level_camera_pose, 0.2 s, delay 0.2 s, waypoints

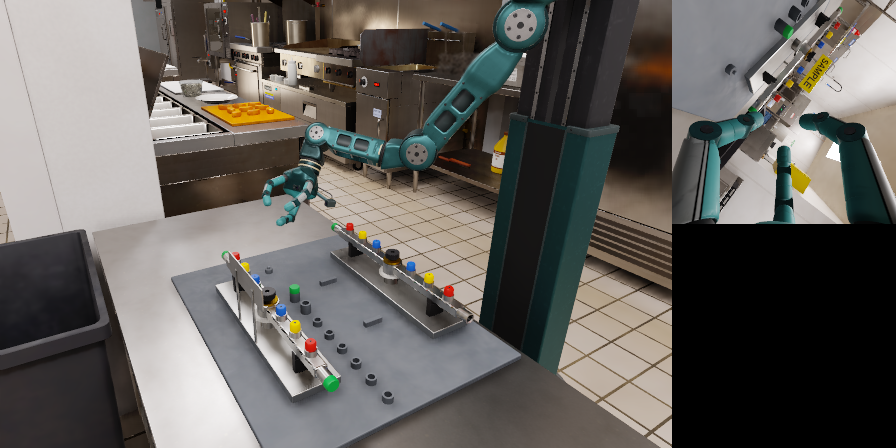R -131 422 1030, -39 25 -89, -2 -97 -26, 47, tips 0 -36 152, 26 15 153, -26 15 153. Base. Camera 571, 0 41 91, 100 0 0
R467606507461525411498403474047t500500500i500500500m500500500 B500500500

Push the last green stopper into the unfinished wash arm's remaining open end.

R454601501429514431463409519043t500507500m501500499
